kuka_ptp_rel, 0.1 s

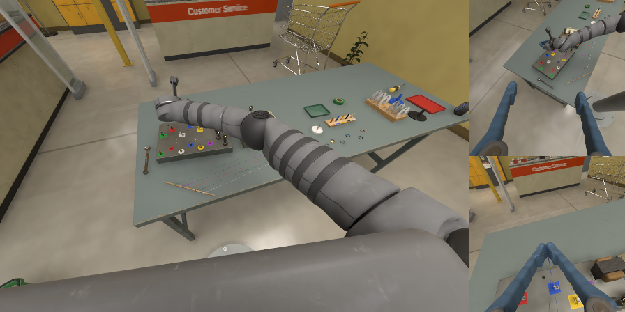R joints 76 -16 -91 42 37 -72 -80, 786 150 163, 88 -3 -48, -1 -100 5, 0. L joints 20 79 39 109 -118 135 -79, 378 459 481, 53 -43 -73, -79 -57 -24, 124. Camera 93 -9 618, 59 -7 -80, -12 -99 0

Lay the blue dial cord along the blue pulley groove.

R: PTP_REL {A1 0.12, A2 0.41, A3 -0.56, A4 0.17, A5 0.17, A6 1.76, A7 -2.59}
L: PTP_REL {A1 -0.05, A2 -0.03, A3 0.07, A4 -0.02, A5 -0.06, A6 0.07, A7 -0.08}
